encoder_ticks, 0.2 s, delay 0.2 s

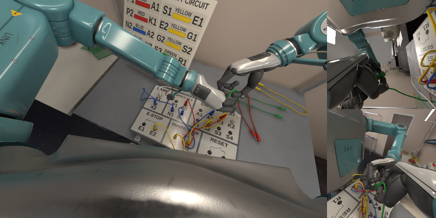R joints 75 59 -63 113 127 -77 -26, 338 -163 1064, -45 15 -88, 11 99 11, 3, tips 17 33 106, 19 58 108, 7 44 75. L joints 104 12 -119 108 59 23 -28, 330 -175 1046, 27 -84 -46, 80 46 -38, 1, tips 18 -35 106, 19 -56 107, 6 -45 62. Torso joints 319. Base. Camera 125 9 1354, 44 6 -90, 14 -99 0
2898,2722,1333,3328,3498,1168,1748,3,17,33,106,19,58,108,7,44,75,3233,2185,691,3280,2722,2308,1727,1,18,-35,106,19,-56,107,6,-45,62,319,0,0,2048

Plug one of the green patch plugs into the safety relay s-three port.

2898,2722,1333,3328,3498,1168,1748,1,18,37,106,19,58,108,6,44,75,3233,2185,691,3280,2722,2308,1727,0,19,-42,103,19,-50,104,7,-45,62,319,0,0,2048
